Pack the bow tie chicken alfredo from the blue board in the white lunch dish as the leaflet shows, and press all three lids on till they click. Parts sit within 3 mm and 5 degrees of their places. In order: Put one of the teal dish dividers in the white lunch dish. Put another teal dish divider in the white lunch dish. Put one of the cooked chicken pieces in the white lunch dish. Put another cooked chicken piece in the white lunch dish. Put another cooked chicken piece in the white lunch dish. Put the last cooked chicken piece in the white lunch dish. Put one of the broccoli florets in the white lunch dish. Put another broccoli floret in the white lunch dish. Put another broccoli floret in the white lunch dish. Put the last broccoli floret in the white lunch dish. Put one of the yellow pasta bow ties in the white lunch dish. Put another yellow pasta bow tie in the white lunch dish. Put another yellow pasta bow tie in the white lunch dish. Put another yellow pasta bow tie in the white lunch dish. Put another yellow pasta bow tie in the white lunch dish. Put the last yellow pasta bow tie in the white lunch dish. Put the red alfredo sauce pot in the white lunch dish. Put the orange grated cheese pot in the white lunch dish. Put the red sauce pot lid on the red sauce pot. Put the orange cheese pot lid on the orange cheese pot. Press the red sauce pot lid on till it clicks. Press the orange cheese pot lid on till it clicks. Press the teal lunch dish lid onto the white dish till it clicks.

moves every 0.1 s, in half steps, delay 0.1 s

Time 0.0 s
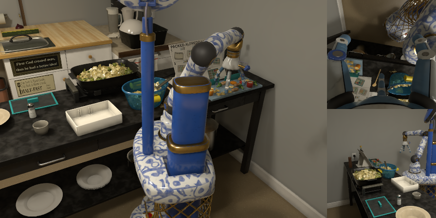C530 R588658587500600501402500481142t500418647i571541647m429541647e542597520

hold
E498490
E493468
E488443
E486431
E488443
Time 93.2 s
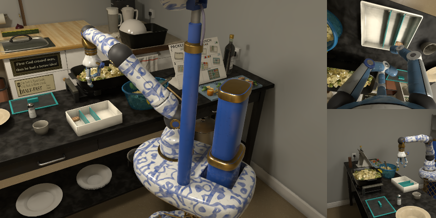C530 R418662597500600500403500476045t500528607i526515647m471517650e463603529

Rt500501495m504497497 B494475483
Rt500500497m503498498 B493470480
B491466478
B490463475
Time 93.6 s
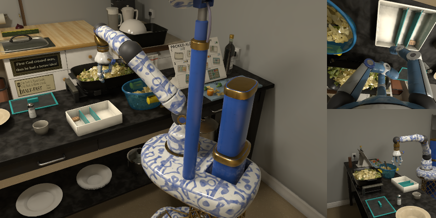C530 R433662612500600500402500482041t500528602i525514647m475514647e474603542

B490459472
B489455470
B488452468
B487450466
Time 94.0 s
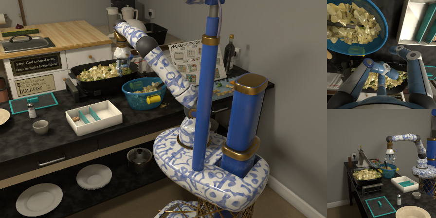C530 R457662634500600500400500491041t500528602i525514647m475514647e492603560

B487448465
B486445464
B485444463
B485443462
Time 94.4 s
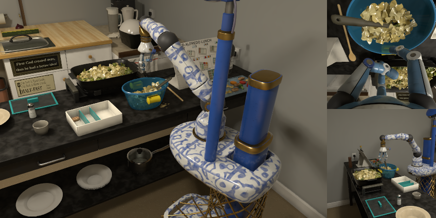C530 R489662657500600500400500501041t500528602i525514647m475514647e516603579

B485442461
B484441460
B484442461
B485443462
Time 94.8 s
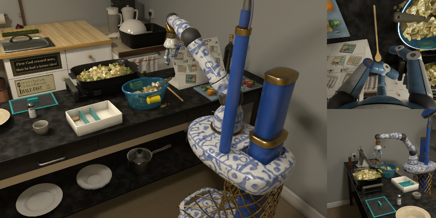C530 R527661677500600500401500513041t500528602i525514647m475514647e544603598

B485442461
B485444462
B486445463
B487448465
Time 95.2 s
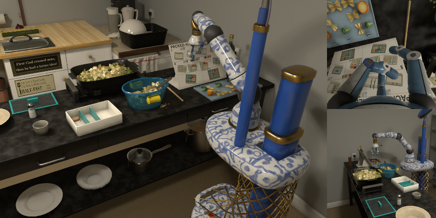C530 R564661693500600500403500524041t500528602i525514647m475514647e573603612

R500500500 B487449466
B487452468
B489456470
B490458472
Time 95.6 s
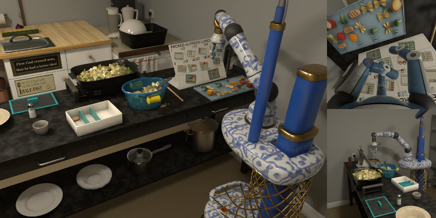C530 R598661704500600500406500533041t500528602i525514647m475514647e599603622

B491462475
B491466477
B492470480
B494474483
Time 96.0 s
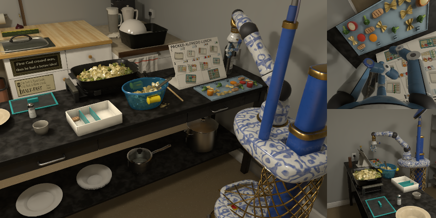C530 R625661709500600500408500540041t500528602i525514647m475514647e618603628

B495479486
B496483489
B497488492
B498493495
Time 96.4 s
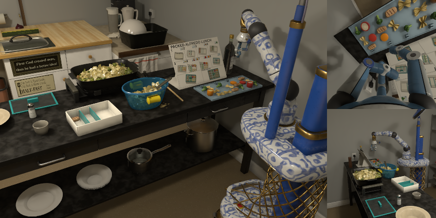C530 R636661711500600500409500542041t500528602i525514647m475514647e628603630

hold
hold
hold
hold
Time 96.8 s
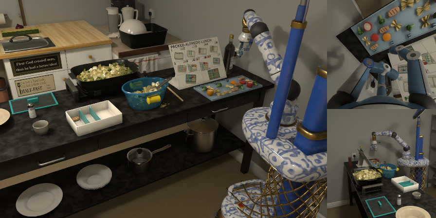C530 R637662711500600500410500543041t500528602i525514647m475514647e629603630

hold
R507528517500480500500
R514556533500460500500
R519574545500442500500
R519574545500432500500
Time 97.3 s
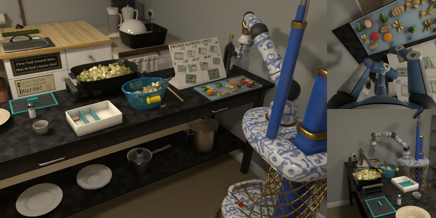C530 R639669716500600500403500525041t500528602i525514647m475514647e631607636

R519574545500428502500
R519574545500426502500e519548545
R519574545502428502500
R519574545502432500500
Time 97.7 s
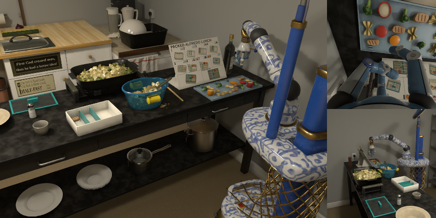C530 R643687727500600499406500466041t500528602i525514647m475514647e636618647

R517562537502450500500
R512546529502468500500
R505522514502484500500
hold
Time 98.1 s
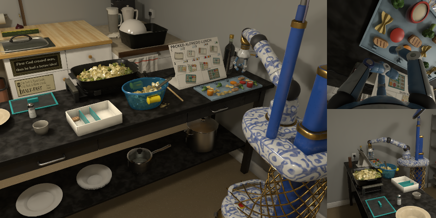C530 R645697733501600499418500443041t500528602i525514647m475514647e640626652

R500500500
hold
hold
hold
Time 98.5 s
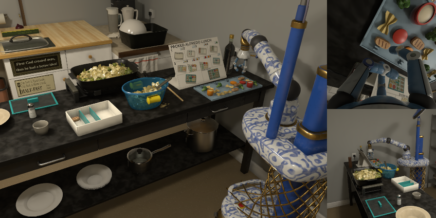C530 R645697733501600500419500442041t500528602i525514647m475514647e639626652

R510526497
R518554495502502502500t500500499
R516558497
R508546497500502500500t500500501
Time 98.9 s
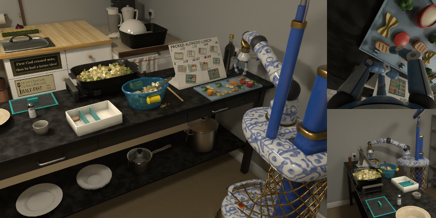C530 R648705732500600500418500443041t500528601i525514647m475514647e640627653

R502534498
R500524500
hold
Rt500500499
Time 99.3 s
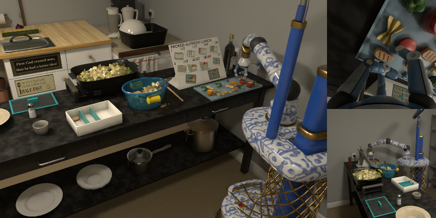C530 R648711732500600500418500443041t500528603i525514647m475514647e639629654

R500500500
hold
Rt500500501
Rt500500501
hold
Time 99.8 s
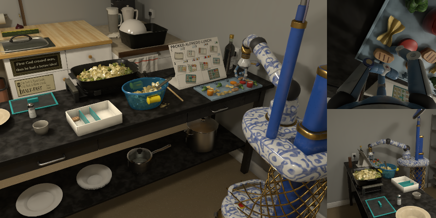C530 R648711732500600500418500443041t500528602i525514647m475514647e639629654

hold
Rt500500499i498499501m502499501
hold
Ri498499501m502499501
Rt500500501i497498500m503499500
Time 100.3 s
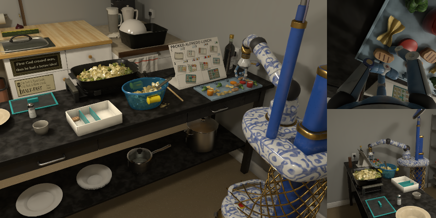C530 R648711732500600500418500443039t500528602i523513648m477513648e639629654

Rt500500501i496498500m502499501
Rm502499501
Ri496498499m503498500
Rt500500499i495498499m504497499
Ri495498498
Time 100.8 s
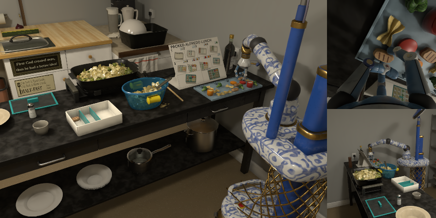C530 R648711732500600500418500443035t500528603i520511648m479512649e639628654

Ri494498498
Rt500500501
Rm503499499
R500496500i496499499
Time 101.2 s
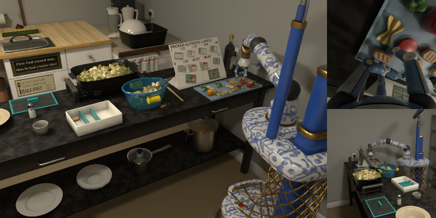C530 R648711732500600500418500443034t500528602i519510647m479512648e639628654

R498468498
R496434494500502500500t500500499e493474485
R493412483500510500500
R486408471500518500500
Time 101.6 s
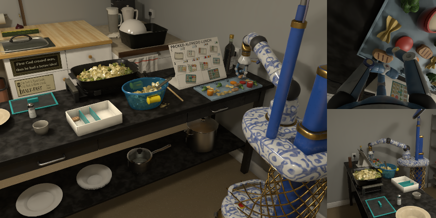C530 R648702731500600500417500444033t500528602i518510647m478511648e638623651

R483406461500526500500
R479408454498530500500
R477412452498534500500
R477414452498534498500
